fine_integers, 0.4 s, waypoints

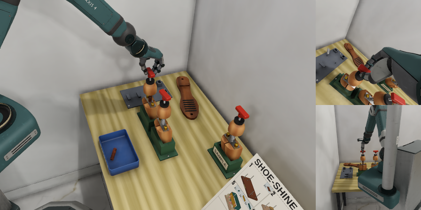R 560 -243 1057, 6 7 -100, 82 -57 0, 15, tips 19 31 124, 20 60 125, 4 61 124. Base. Camera -188 -633 1687, 65 31 -69, 46 -89 4
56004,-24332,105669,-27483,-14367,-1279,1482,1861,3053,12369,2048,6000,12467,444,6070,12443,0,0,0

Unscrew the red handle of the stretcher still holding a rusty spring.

56002,-24237,105493,-26073,-18668,1444,40,1655,4639,11878,2048,4800,12067,422,5838,12395,3,0,-7
